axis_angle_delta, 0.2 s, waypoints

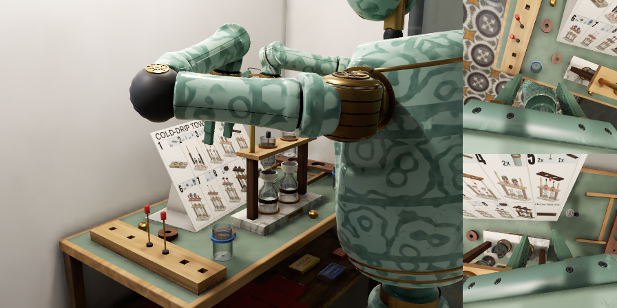R 557 -283 248, 17 5 -98, 26 -97 -1, 40. L 419 136 306, 17 0 -99, 1 -100 1, 65. Base. Camera -215 984 564, 55 -79 -27, -82 -57 -2

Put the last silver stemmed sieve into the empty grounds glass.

right position: 1.3 -4.7 -2.1; rotation: -0.66 -0.57 -0.49 0.3
left position: 0.0 0.0 0.0
base: 0.0 0.0 0.0
